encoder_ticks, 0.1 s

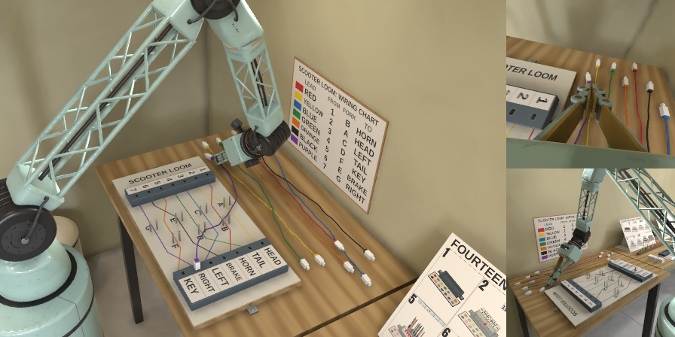R joints 35 43 119 71 52 -157, 702 -169 31, 39 63 -67, 85 -53 -1, 0. Torso joints 17. Camera -566 -784 1029, 75 30 -59, 39 -92 4
2450,2536,3404,2858,2635,267,0,17

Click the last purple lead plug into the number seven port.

2451,2537,3406,2865,2633,264,14,17
